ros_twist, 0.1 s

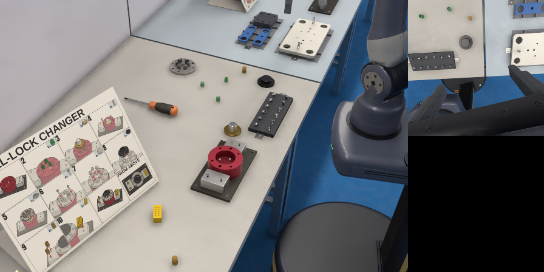R 360 -276 304, 0 0 -100, 0 -100 0, 110. Base. Camera 337 1271 1069, 14 -74 -66, -98 -19 0

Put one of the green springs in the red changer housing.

twist: {linear: {x: 0.003, y: 0.013, z: 0.002}, angular: {x: 0.00, y: 0.00, z: 0.00}}
gripper: {position: 0.110}
cmd_vel: {linear: {x: 0.098, y: 0.196}, angular: {z: -0.36}}
